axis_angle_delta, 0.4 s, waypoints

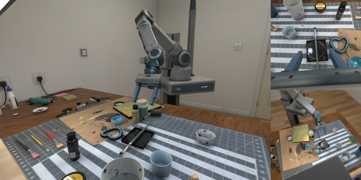R 508 -383 155, 50 -41 -76, -63 -78 1, 70. Camera 1035 -483 344, -96 13 -25, 14 99 -5

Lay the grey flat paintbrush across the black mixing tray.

position: -0.2 0.2 0.7; rotation: 0.85 0.51 0.08 0.2
